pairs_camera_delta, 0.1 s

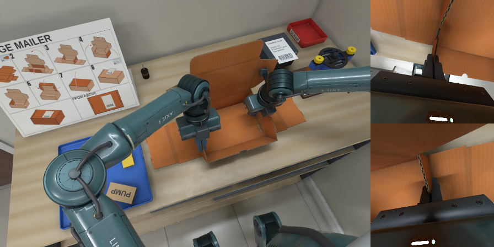R 240 -40 758, -2 29 96, 96 -28 10, 2. L 49 69 651, 14 71 69, 95 -29 10, 2. Base. Camera 678, -5 -47 -88

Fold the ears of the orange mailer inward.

R: position x=+2 y=+5 z=+12 rotation rx=-1.3 ry=+0.7 rz=-0.4 grip=-2 | L: position x=+0 y=+0 z=+0 rotation rx=-1.4 ry=+0.7 rz=+0.5 grip=-2 | base forward=+0 left=+0 turn_left=+0.0
